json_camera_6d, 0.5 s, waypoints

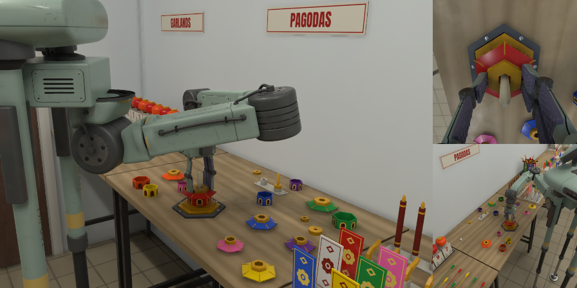R -50 118 1177, 0 96 27, 83 -15 53, 49. Base. Camera 507, 1 -96 -27
{"arm": {"position": [-0.050, 0.118, 1.177], "rotation": [-0.554, -0.230, 0.800, 0.833, -0.149, 0.533], "gripper": 0.049}, "base": [0.000, 0.000, 0.000]}

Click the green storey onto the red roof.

{"arm": {"position": [-0.049, 0.112, 1.176], "rotation": [-0.560, -0.227, 0.797, 0.828, -0.143, 0.542], "gripper": 0.060}, "base": [0.001, 0.001, -0.001]}
